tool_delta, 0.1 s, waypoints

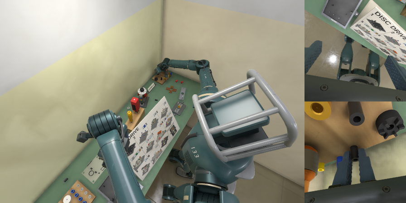R 41 916 1017, -29 87 41, -81 0 -58, 13. L -124 526 170, 0 100 0, 23 0 97, 110. Base. Camera 958, -1 80 60, 100 1 0

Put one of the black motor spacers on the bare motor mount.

R500500500500500500487 L500500500 B500500500
